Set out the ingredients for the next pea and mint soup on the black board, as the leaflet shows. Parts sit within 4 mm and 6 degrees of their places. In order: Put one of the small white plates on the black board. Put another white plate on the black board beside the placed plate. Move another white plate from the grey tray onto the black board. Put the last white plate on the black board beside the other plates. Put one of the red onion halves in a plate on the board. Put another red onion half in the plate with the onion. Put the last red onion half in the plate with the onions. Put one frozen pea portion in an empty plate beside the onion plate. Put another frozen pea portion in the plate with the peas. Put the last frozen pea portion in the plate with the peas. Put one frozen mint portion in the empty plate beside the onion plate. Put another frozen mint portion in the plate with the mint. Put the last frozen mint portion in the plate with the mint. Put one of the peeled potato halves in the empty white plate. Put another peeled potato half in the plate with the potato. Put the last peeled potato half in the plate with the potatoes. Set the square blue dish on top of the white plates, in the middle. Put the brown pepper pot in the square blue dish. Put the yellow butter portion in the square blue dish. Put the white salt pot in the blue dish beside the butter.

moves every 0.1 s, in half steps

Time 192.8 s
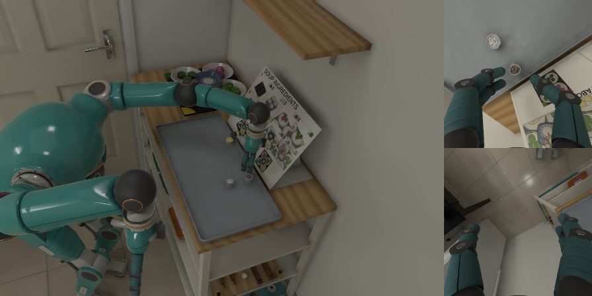C544 R469683347500600500516500599126t500425646i512574647m488574647e400654352 L540738475499600500533500595041t500530645i512471646m488471646e481695518

L504522493
L501508498
hold
hold
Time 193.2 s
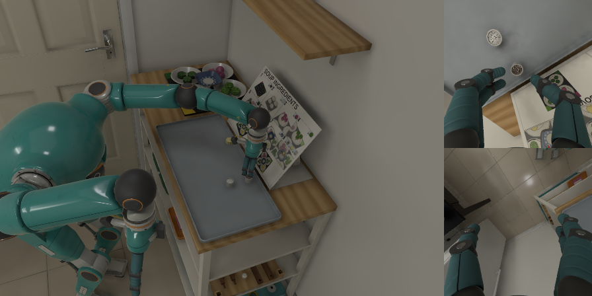C544 R469683347500600500516500599126t500425646i512574647m488574647e400654352 L540741474500600500531500595041t500530645i512471646m488471646e481697517

L500516500
L501534498
L501544498
L501540498498500499500
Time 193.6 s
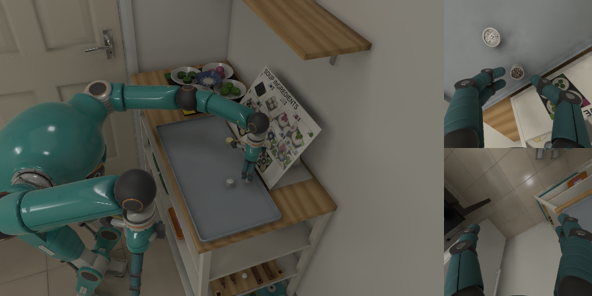C544 R469683347500600500516500599126t500425646i512574647m488574647e400654352 L540747473500600500531500595041t500530645i512471646m488471646e481700518

L498534499
L500524500
L500514500
hold
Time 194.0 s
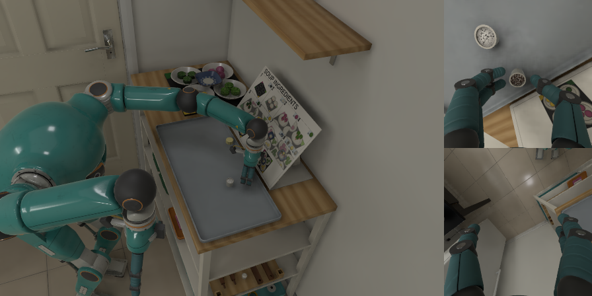C544 R469683347500600500516500599126t500425646i512574647m488574647e400654352 L540752473500600500531500595041t500530645i512471646m488471646e481703519

hold
hold
Lt500493500i500508500m500508500
Lt500489500i500511500m500511500
Lt500489500i500512500m500511500
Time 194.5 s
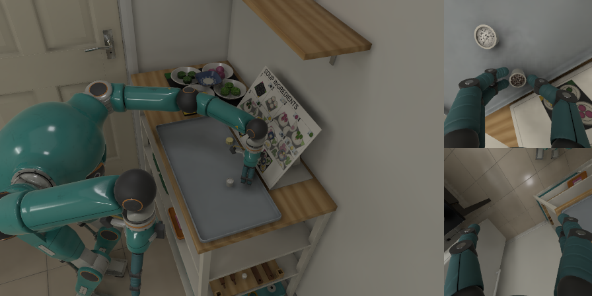C544 R469683347500600500516500599126t500425646i512574647m488574647e400654352 L540753473500600500531500595026t500522645i512479646m488479646e481703519

Lt500499500i500501500m500501500
Lt500496499i500503499m500503499
Li500503499m500503499
L500486500t500494499m500505499
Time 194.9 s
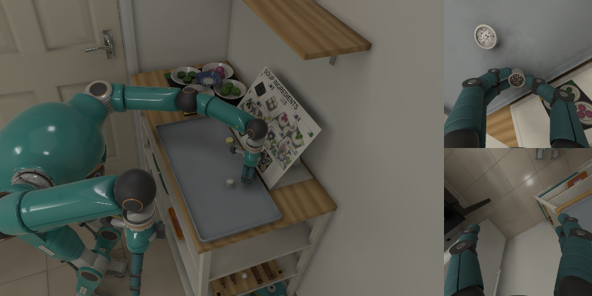C544 R469683347500600500516500599126t500425646i512574647m488574647e400654352 L540752473500600500531500595021t500519645i512482646m488481646e481703519

L500460500t500496499
L497432509
L490418528500498500500t500496499i500503499
L481428557
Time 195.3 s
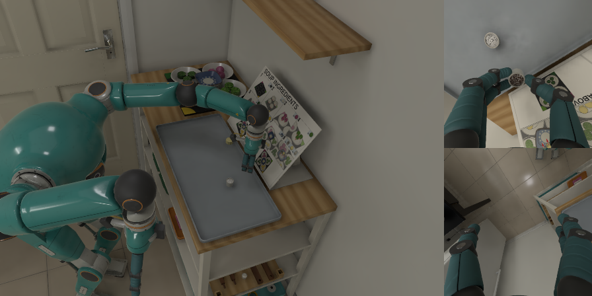C544 R469683347500600500516500599126t500425646i512574647m488574647e400654352 L539738477501600500530500595020t500519645i512482646m488481646e481696521

L473454582499498502500
L467480599499498502500
L465492604500498500500
L465498604
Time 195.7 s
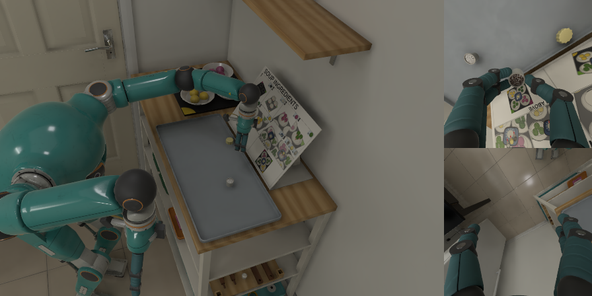C544 R469683347500600500516500599126t500425646i512574647m488574647e400654352 L532734498501600500529500596020t500519645i512482646m488481646e478695543

L465498604499498502500
L465500604
L465500604502498501500
L465500604502498501500
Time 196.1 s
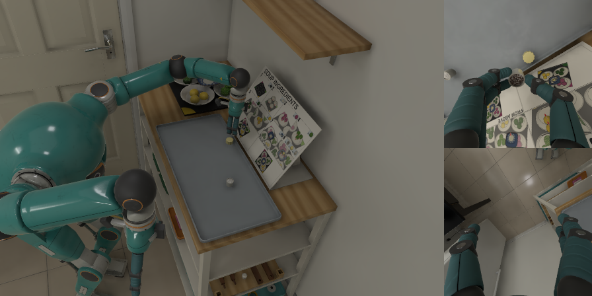C544 R469683347500600500516500599126t500425646i512574647m488574647e400654352 L525734521500600500528500596020t500519645i512482646m488481646e469695563

L466500602499498502500
L468500603499498502500
L467500605500498500500
L465500604500498500500
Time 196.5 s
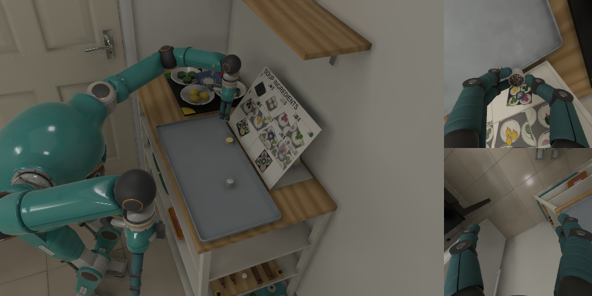C544 R469683347500600500516500599126t500425646i512574647m488574647e400654352 L518734543500600499526501597020t500519645i512482646m488481646e456694578

L463498604
L465500604502498501500
L465500604502498501500
L465500604502498501500
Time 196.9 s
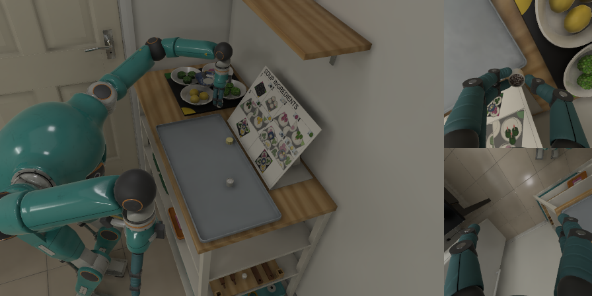C544 R469683347500600500516500599126t500425646i512574647m488574647e400654352 L510734566500600500525500597020t500519645i512482646m488481646e443691588

L465498604
L465498604500498500500
L465500604500496500500
L465500604
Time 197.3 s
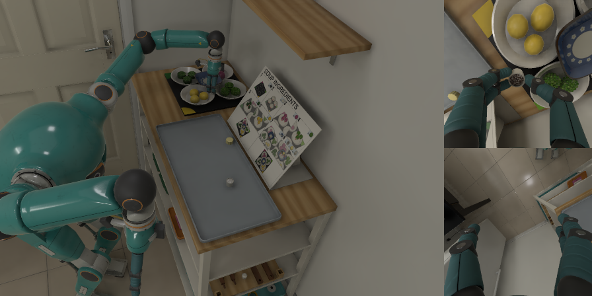C544 R469683347500600500516500599126t500425646i512574647m488574647e400654352 L503734588500600499523501597020t500519645i512482646m488481646e431687593

L465500604502498501500
L463500604
L465500604502498501500
L467500599
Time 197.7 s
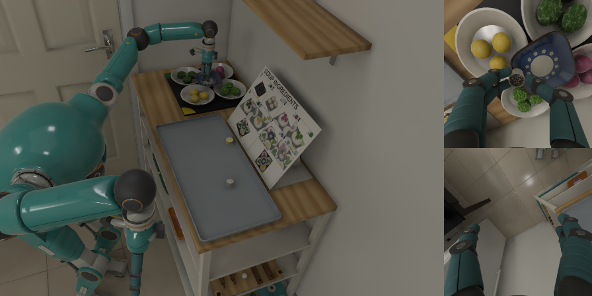C544 R469683347500600500516500599126t500425646i512574647m488574647e400654352 L497734608500600500522500598020t500519645i512482646m488481646e424685595

L469500587500498500500
L474500571
L482500555
L489500534
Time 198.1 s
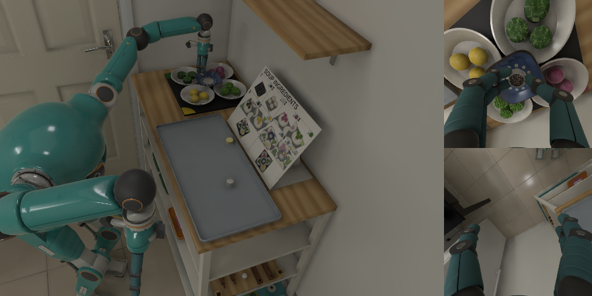C544 R469683347500600500516500599126t500425646i512574647m488574647e400654352 L491734625500600499521501598020t500519645i512482646m488481646e423685595

hold
hold
hold
L500520500
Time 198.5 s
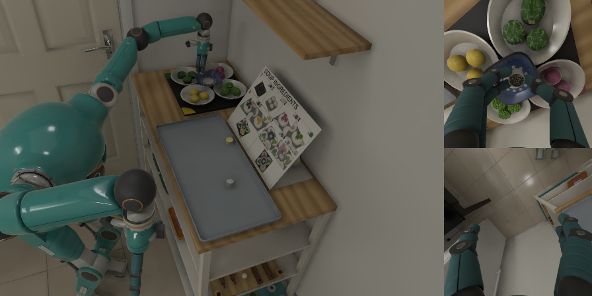C544 R469683347500600500516500599126t500425646i512574647m488574647e400654352 L491734626500600500521500598020t500519645i512482646m488481646e424685595

L502540501
L502544501
L500534500
L500520500
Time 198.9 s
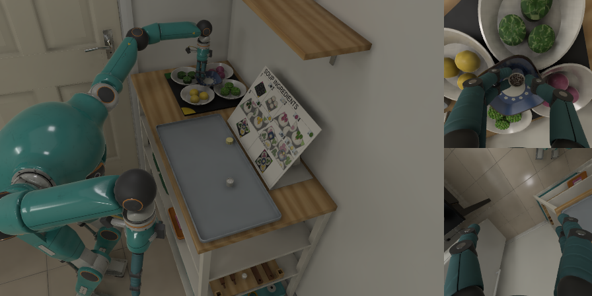C544 R469683347500600500516500599126t500425646i512574647m488574647e400654352 L491742626500600500521500598020t500519645i512482646m488481646e423685595

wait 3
Lt500498499i500501500m500502499
Lt500501500i500501500m500501500
Lt500502500i500498500m500498500
Lt500503500i500497500m500497500
Li500496500m500496500
Lt500502500i500498500m500498500
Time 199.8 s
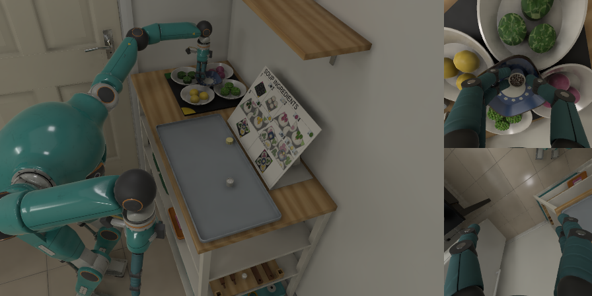C544 R469683347500600500516500599126t500425646i512574647m488574647e400654352 L491743626500600500521500598026t500522645i512479646m488478646e423685595

Lt500502500i500498500m500498500
hold
L501484498
L502458494500498500500
L510446472500496500500
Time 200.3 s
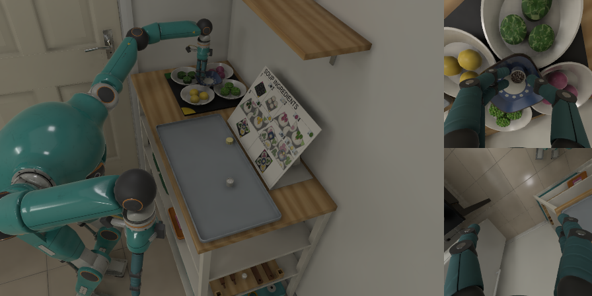C544 R469683347500600500516500599126t500425646i512574647m488574647e400654352 L492739625500600500520500598029t500524645i512478646m488477646e423685595

L522452436500494500500
L531468407500492500500
L535486396500490500500
L536498394500490500500
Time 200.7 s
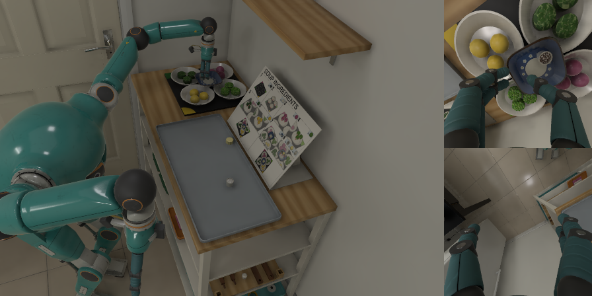C544 R469683347500600500516500599126t500425646i512574647m488574647e400654352 L497731608500600500515500599029t500524645i512478646m488477646e424684595

L536500394497490501500
L536500392497492501500
L536500392498492499500
L536500392500490500500
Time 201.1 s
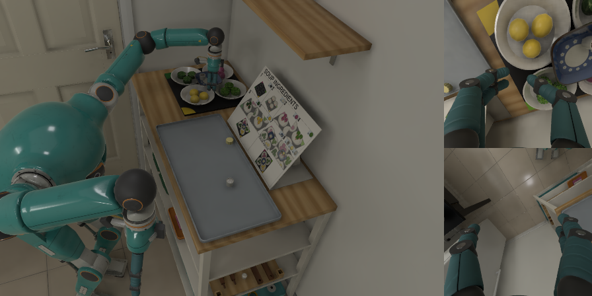C544 R469683347500600500516500599126t500425646i512574647m488574647e400654352 L504731585500600500509500600029t500524645i512478646m488477646e432688593

L536502394500490500500e553520480
L536502392498490499500e560516474
L536500392498490499500
L536500392500492500500
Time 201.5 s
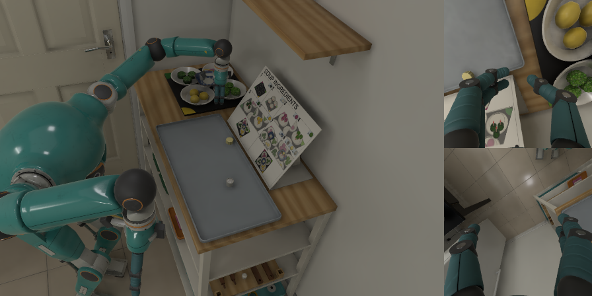C544 R469683347500600500516500599126t500425646i512574647m488574647e400654352 L510731564500600500502500600029t500524645i512478646m488477646e444692587

L536500392500492500500
L536502392498490499500
L534506393498490499500
L532518403500492500500
